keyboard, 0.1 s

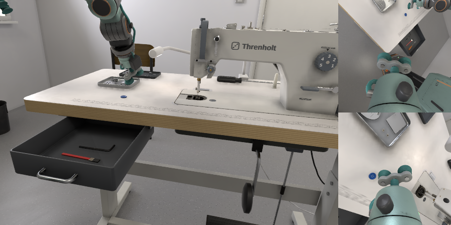R -114 174 764, 16 84 52, 61 -50 61, 40. L -492 -28 749, 52 84 -12, 32 -32 -89, 40. Camera 996, 1 37 93, 100 -2 0

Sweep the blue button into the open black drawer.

R> a2 f4 s1
